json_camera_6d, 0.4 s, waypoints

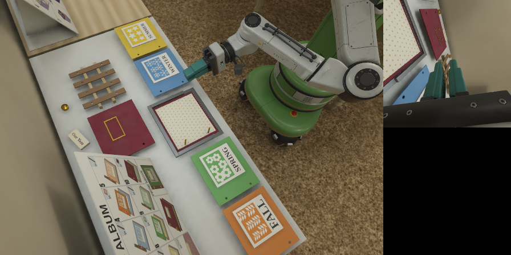R -9 -168 790, -86 51 -2, -19 -34 -92, 12. Base. Camera 773, 6 -43 -90
{"arm": {"position": [-0.009, -0.168, 0.790], "rotation": [0.480, 0.787, -0.389, -0.187, -0.341, -0.921], "gripper": 0.012}, "base": [0.000, 0.000, 0.000]}

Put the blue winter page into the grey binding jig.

{"arm": {"position": [-0.035, -0.223, 0.835], "rotation": [0.428, 0.709, -0.561, -0.307, -0.470, -0.828], "gripper": 0.012}, "base": [0.000, 0.000, 0.000]}
